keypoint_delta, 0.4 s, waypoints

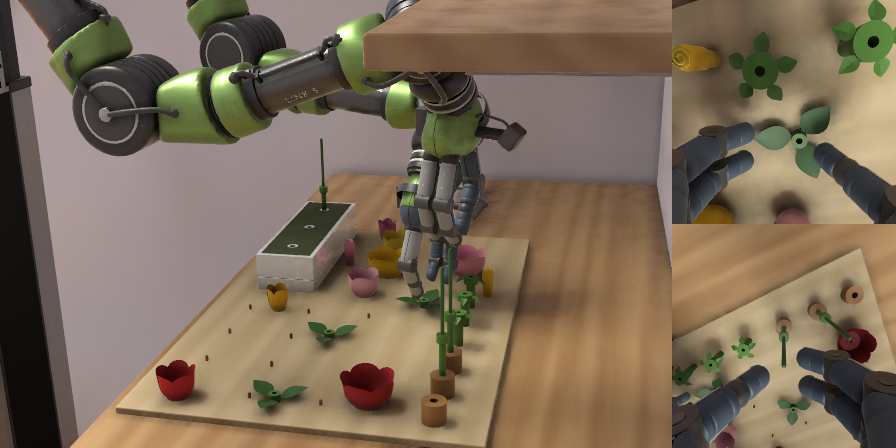R 120 354 1026, -1 100 0, -57 0 -82, 20, tips 0 -19 146, 12 18 147, -12 18 147. L 109 501 1229, 2 100 3, -56 4 -83, 43, tips 0 31 145, 12 -30 146, -12 -30 146. Base. Camera 546, -1 32 95, 100 4 0

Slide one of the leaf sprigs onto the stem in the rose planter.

R500500500497500496503500504t500501500i500500500m500500500 L500519501498500495503499503t500499501i500500501m500500501 B500500500
